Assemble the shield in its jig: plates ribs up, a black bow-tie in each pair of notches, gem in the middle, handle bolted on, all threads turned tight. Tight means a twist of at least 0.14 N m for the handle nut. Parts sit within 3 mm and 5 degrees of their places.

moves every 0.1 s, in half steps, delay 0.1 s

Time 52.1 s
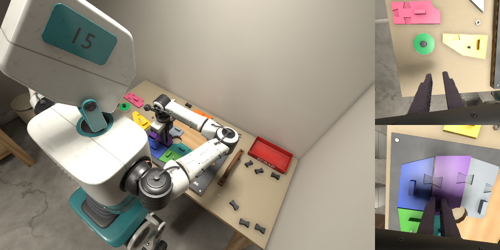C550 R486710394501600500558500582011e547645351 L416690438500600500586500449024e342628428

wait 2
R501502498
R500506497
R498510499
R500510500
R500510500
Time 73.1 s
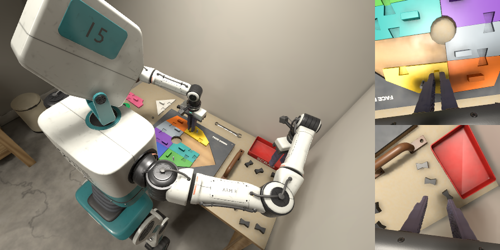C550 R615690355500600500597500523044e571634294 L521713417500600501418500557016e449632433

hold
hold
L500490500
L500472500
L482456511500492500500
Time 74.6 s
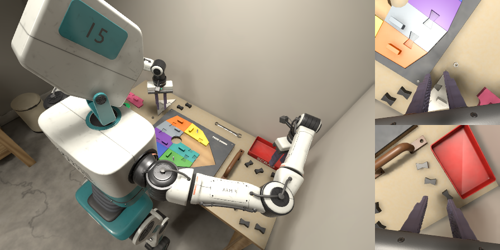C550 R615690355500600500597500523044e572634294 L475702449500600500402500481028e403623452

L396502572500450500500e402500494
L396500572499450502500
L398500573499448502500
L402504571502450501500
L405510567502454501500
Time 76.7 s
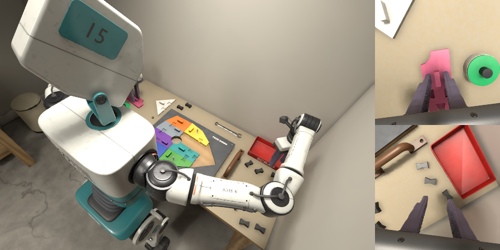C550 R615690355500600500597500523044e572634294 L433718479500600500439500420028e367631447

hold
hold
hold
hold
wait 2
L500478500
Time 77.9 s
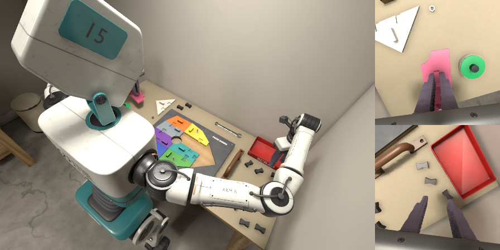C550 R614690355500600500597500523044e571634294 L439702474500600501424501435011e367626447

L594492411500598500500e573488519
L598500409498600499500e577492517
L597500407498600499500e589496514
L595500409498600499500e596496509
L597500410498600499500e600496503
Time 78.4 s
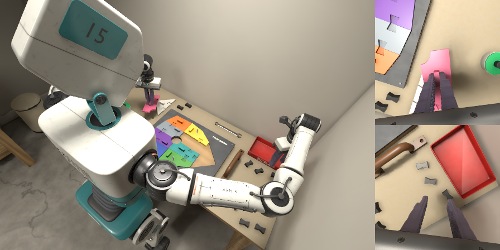C550 R615690355500600500597500523044e571634294 L464700449500600500402500521011e387622452

L597500410498600499500
L597500410500600500500
L597500410501600498500
L595500409500600497500e608504469
L594498411498600499500e608506459
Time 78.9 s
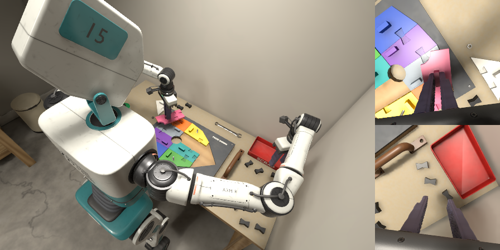C550 R615690355500600500597500523044e571634294 L491700425499600500461499592011e417623449

L596498412498600499500e606508449
L595506413500598497500e603510439
L583522422500588497500
L567540437501572498500
L540550463501544498500
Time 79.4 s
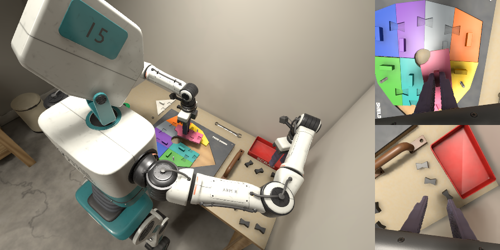C550 R615690355500600500597500523044e571634294 L515703402499600500546501589011e446626435

L518546486500518497500
L504528501
hold
L499500502500500500500
hold
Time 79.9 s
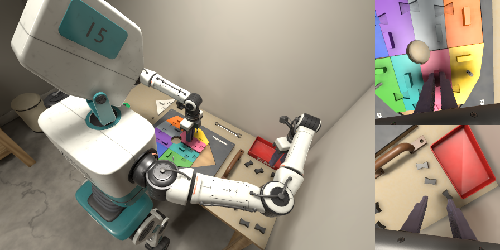C550 R615690355500600500597500523044e571634294 L518711398500600500558500582011e451632430

L500500500
L500504500
L500510500
L502512501
L502510501
L500506500
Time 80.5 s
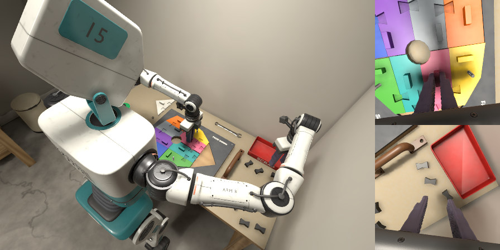C550 R615690355500600500597500523044e571634294 L519712398500600500558500582011e451633430

L497504500501502498500
L497504500
L500504500500500500500
L500504500
hold
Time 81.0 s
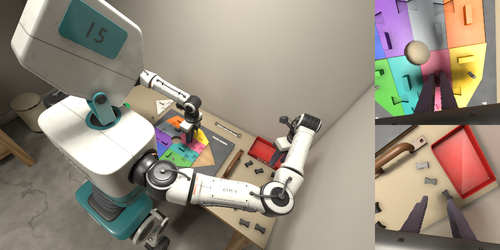C550 R615690355500600500597500523044e571634294 L518714399500600500558500581011e451634430

hold
L500502500500500500513
hold
hold
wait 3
L500490500
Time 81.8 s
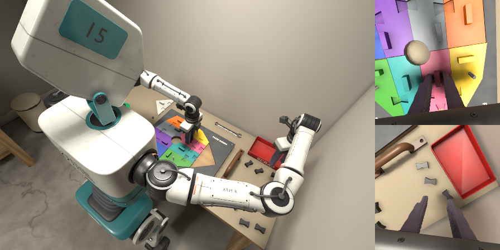C550 R615690355500600500597500523044e571634294 L518714398500600500558500581024e451634430

L500470500
L491456516498480499504
L476454542498446496500e457468538
L465464566498418493500e437470551
L459482579497404490500e428482553
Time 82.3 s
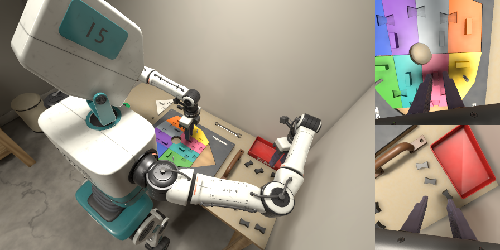C550 R615690355500600500597500523044e571634294 L516706403502600500542499591024e447629434

L457496585498398489500e423488550
L455500586500396490500e427488541
L455500586503396492500e437490531
L455500586505396494500e442490524
L451500588508396493500e455488516
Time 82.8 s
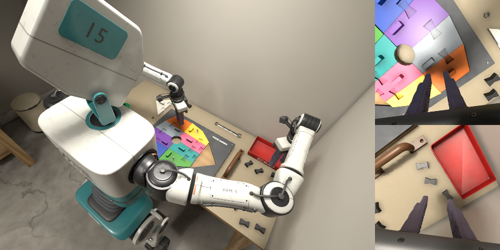C550 R615690355500600500597500523044e571634294 L504704425510599505451500587028e427625446

L451500588509394494500e460490513
L450498587510394497500e471492508
L447500588510396497500e481496506
L447500588510396500500e488496503
L445500587510396503500e500498500
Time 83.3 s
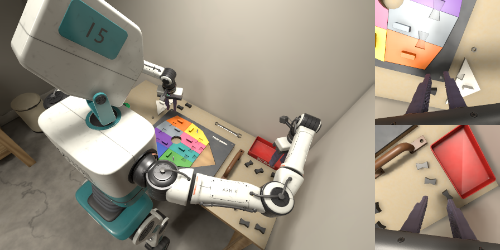C550 R615690355500600500597500523044e571634294 L491704449502598521400500508028e417623449

L447500581511398506500e507502498
L448502576511402506500e514510498
L456510562508418506500e514516498
L472520541505444504500e512512497
L484520521503470502500e507510498
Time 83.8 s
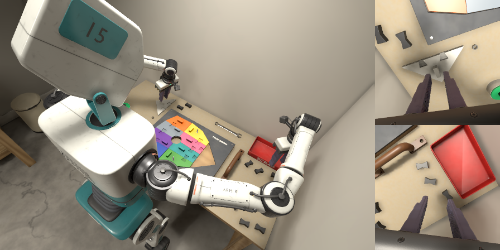C550 R615690355500600500597500523044e571634294 L477704470478596520433500426028e419625449

hold
hold
L502500501
hold
hold
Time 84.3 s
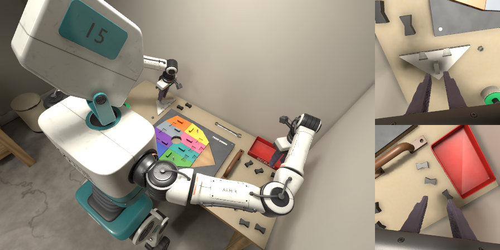C550 R615690355500600500597500523044e571634294 L475707473474595518444500417028e420626449

L501522498
L501542498
L500548500
L500540500
L500526500
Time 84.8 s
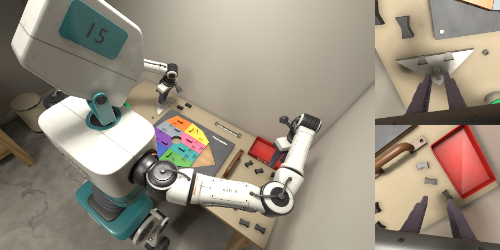C550 R615690355500600500597500523044e572634294 L475714473474595518443500418028e421630449

hold
hold
L501500498500500500472
hold
hold
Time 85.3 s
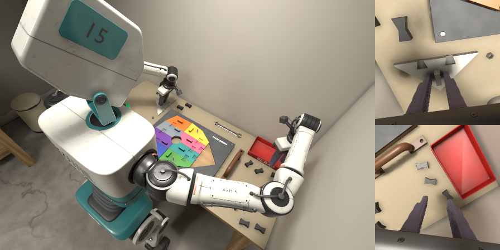C550 R615690355500600500597500523044e572634294 L475717473474595518443500418028e421632449

hold
hold
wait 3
L500480500
L501454498500502500500
L513424482500518500500
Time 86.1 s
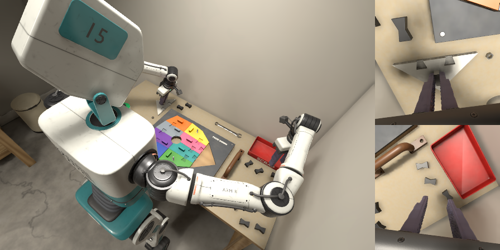C550 R615690355500600500597500523044e571634294 L475716473474595518443500418011e421631449

L529410462500538500500e495446496
L549432432500566500500e506450492
L567468407499588502500e518468489
L575492396499600502500e527484488
L577496393500602500500e530492487
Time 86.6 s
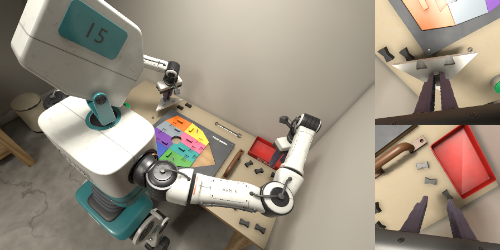C550 R615690355500600500597500523044e571634294 L485699459485595528412500452011e422620448

L578500389498602499500e534496485
L579500387498602499500e535496484
L579500387498602499500e536498482
L577500387500602500500
L576500385499602502500
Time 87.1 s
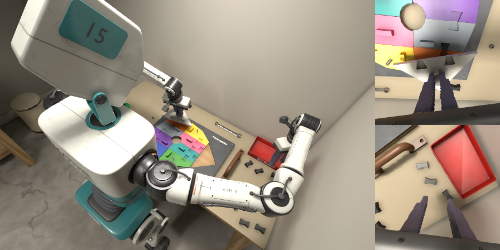C550 R615690355500600500597500523044e571634294 L507699429514595528411500546011e431619443

L574500381499602502500
L573500382498604499500e546516472
L571500381498604499500e551520466
L570500383500602497500e557526457
L566504385500600497500e560534450
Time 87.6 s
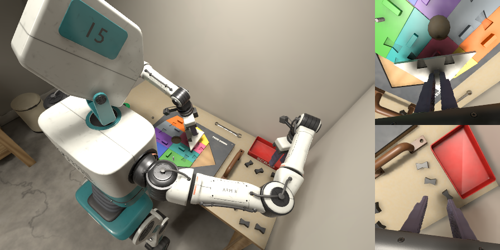C550 R615690355500600500597500523044e572634294 L527699397530595504487500599011e445623435

L555522399500588497500e557544447
L545542419500572497500e548550449
L527548450501544498500e530538463
L512544481501520498500
L502526497
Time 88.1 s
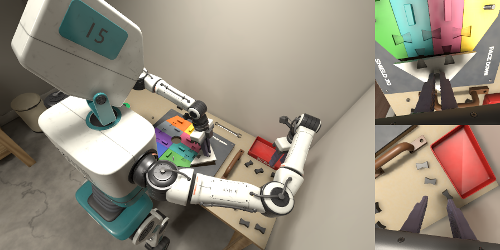C550 R615690355500600500597500523044e571634294 L540706373526595483556500583011e458634422

L499510502
hold
hold
L500498500504500508500
L500498500507500510500
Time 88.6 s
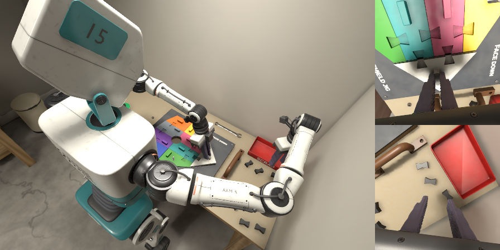C550 R615690355500600500597500523044e571634294 L541710372526595482558499582011e459636421

L501500498505498506500
hold
L499500502
hold
hold
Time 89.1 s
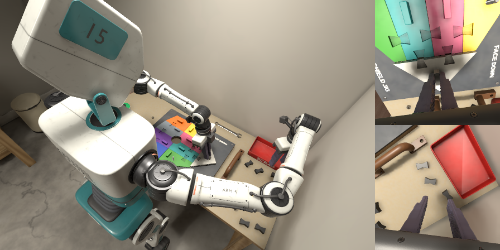C550 R615690355500600500597500523044e572634294 L541710372521597486557500582011e461635418

L500492500
L500484500
L500482500
L500484500
L500490500
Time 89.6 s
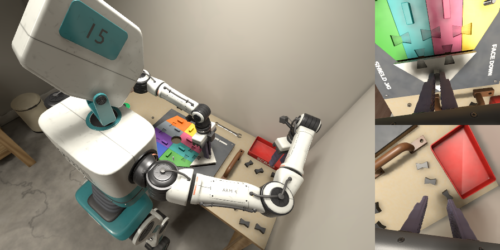C550 R615690355500600500597500523044e571634294 L541707372521597486557500582011e461634418

hold
hold
L500502500
L500504500
hold
hold
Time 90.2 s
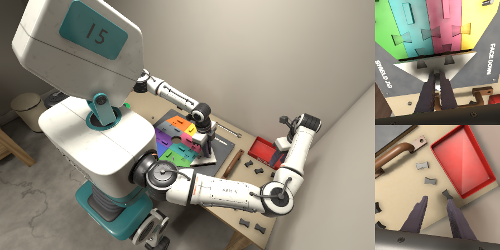C550 R615690355500600500597500523044e571634294 L541706372521597486557500582011e461633418

hold
L500492500
L500484500
L500482500500500503500
L500484500
L500490500500502500500
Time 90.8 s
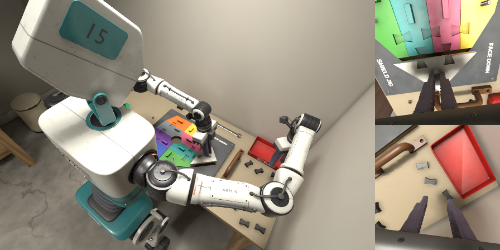C550 R615690355500600500597500523044e571634294 L541704372521597486557500582011e461632418

hold
hold
hold
L500506500
hold
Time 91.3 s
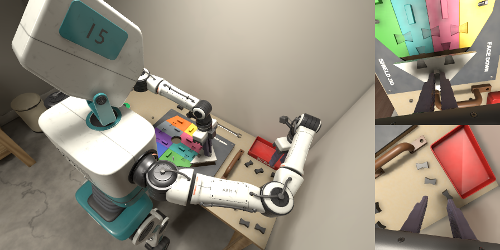C550 R615690355500600500597500523044e571634294 L541703372520597486558500582011e461632418

hold
hold
L501492498
L500486500
L500482500
L500482500
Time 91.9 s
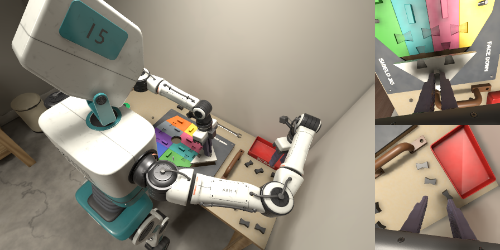C550 R615690355500600500597500523044e571634294 L541702372520597486558500582011e461631418

hold
hold
L500500500
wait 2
L500504500
L500508500
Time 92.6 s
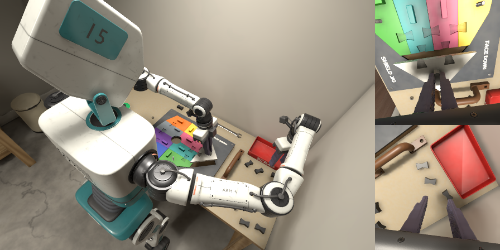C550 R615690355500600500597500523044e571634294 L541700372520597486558500582011e461630418

hold
hold
hold
L500492500
L500486500e501484498
L500482500
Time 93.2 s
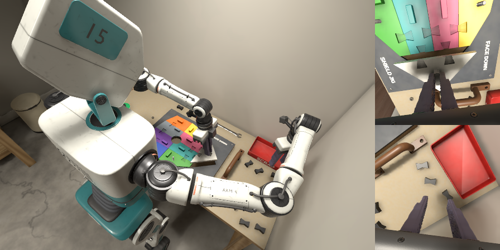C550 R615690355500600500597500523044e571634294 L541700372520597486558500582011e461631418

L500484500
L500490500
hold
hold
hold
L500504500
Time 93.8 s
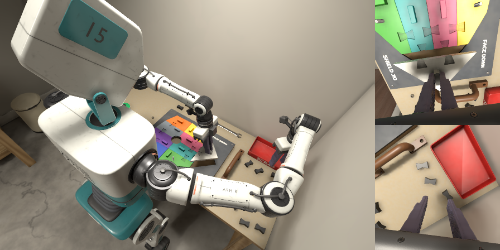C550 R615690355500600500597500523044e571634294 L541697372520597486558500582011e461628418

hold
hold
hold
L500494500
L500486500
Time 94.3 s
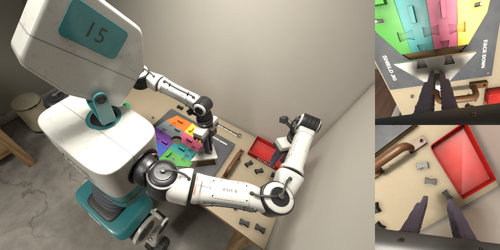C550 R615690355500600500597500523044e571634294 L541698372520597486558500582011e461628418

L500482500
L498482499
hold
L499496502
hold
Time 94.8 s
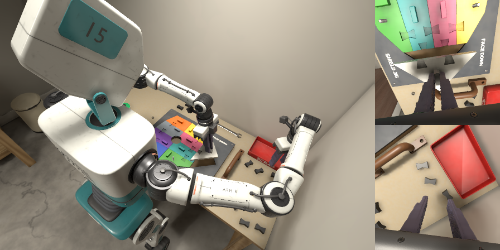C550 R615690355500600500597500523044e571634294 L540694372520597486558500582011e461627418

hold
L501510498
L501512498502498501500e502516497
L500508500e501514498
Le500506500
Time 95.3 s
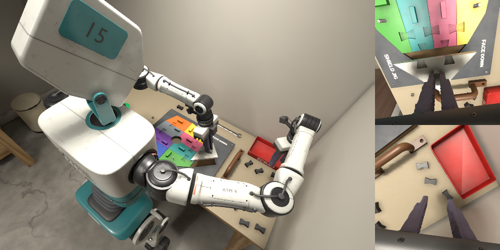C550 R615690355500600500597500523044e571634294 L541696372520597486557500582011e461628418

hold
hold
L500492500
L500484500
L500480500
L500484500
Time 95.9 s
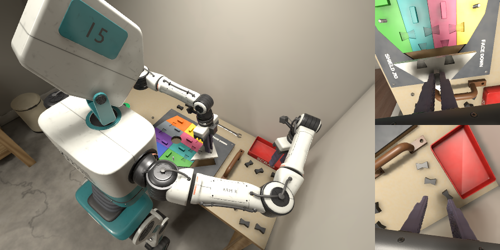C550 R615690355500600500597500523044e571634294 L540694372520597486557500582011e461628418

L500490500
hold
hold
hold
R501500506 L499500504 B500500499
R500500510 L498500506 B500500495
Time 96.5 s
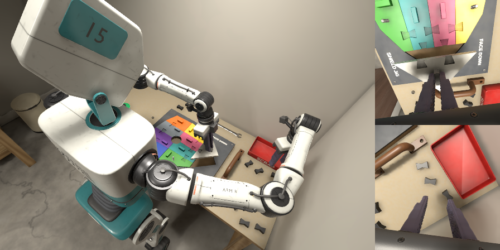C550 R615690355500600500597500523044e571634294 L540692372520597486557500582011e461627418

R498500513500498500500 L497500508500498500500 B500500489
R498500513 L497500508 B500500485
R498500516500496500500 L496500509500498500500 B500500484
R497500520 L496500512500496500500 B500500486
R496500525500496500500 L495500514500496500500 B500500489
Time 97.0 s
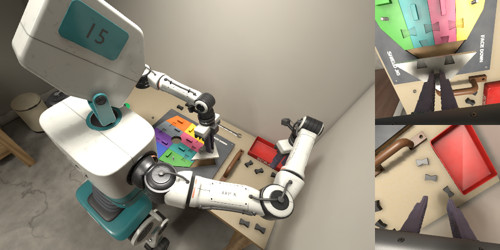C550 R615690351500600500598500521044e570634292 L541692370520597486559500580011e463627418

R498500523500496500500 L495500514500496500500 B500500494
R498500523500496500500 L495500514500496500500
R496500522 L495500514499496502500
R498500516501498498500 L496500509
R498500509 L496500505
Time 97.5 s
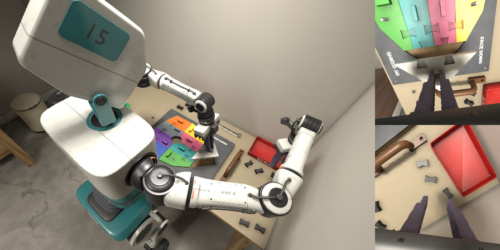C550 R615690354500600500597500522044e570634294 L541692372520597486558500581011e464627421

hold
R500500500
hold
hold
L500516500
L500536500
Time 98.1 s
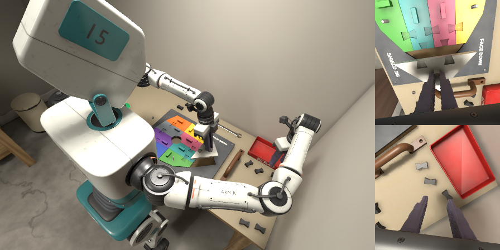C550 R615690355501600500597499523044e570634295 L540692372520597486558500582011e463627421

L503558500
L503568500502500501500
L502562501
L503544500
L500522500
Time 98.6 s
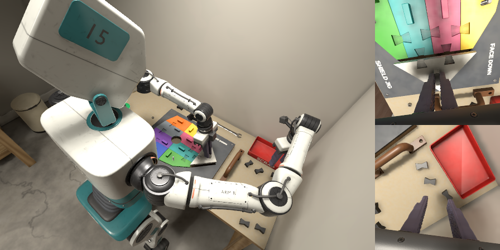C550 R615690355500600500597499523044e570634295 L541708372519597486558500582011e464635420

hold
L500500500
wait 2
L498500499
L498502499
L498506499
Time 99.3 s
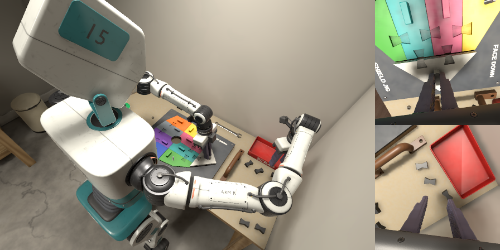C550 R615690355500600500597499523044e570634295 L541709372519597486558500582011e464637420

L500512500
L500516500
L500516500e501500498
hold
hold
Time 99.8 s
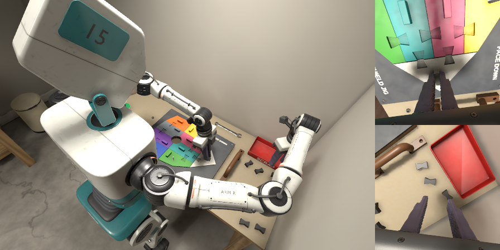C550 R615690355501600500597499523044e570634295 L541712372519597486558500582011e464638420

hold
L500506500500500500513
hold
hold
hold
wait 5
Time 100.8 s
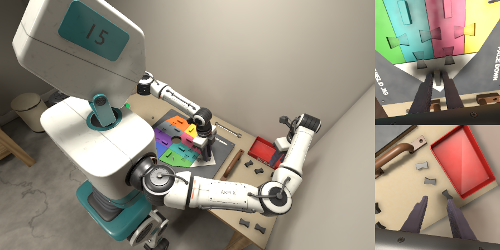C550 R615690355501600500597499523044e570634295 L541713372519597486558500582024e464638420

hold
L500486500
L500466500
L496454525500488500526
L486450569500470500500
